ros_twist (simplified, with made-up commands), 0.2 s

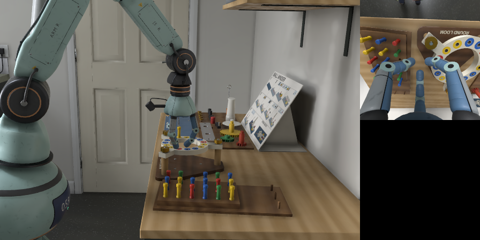R 378 115 127, 0 2 -100, 49 87 2, 25, tips 0 -20 147, 18 10 146, -18 10 147. Base. Camera 350 -990 485, 2 97 -25, 100 -2 2

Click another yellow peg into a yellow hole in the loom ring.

twist: {linear: {x: 0.002, y: -0.242, z: -0.044}, angular: {x: -0.02, y: 0.00, z: 0.92}}
gripper: {position: 0.025}
thumb: {thumb_x: 0.000, thumb_y: 0.000, thumb_z: 0.000}
index: {index_x: 0.000, index_y: 0.000, index_z: 0.000}
middle: {middle_x: 0.000, middle_y: 0.000, middle_z: 0.000}
cmd_vel: {linear: {x: 0.000, y: 0.000}, angular: {z: 0.00}}
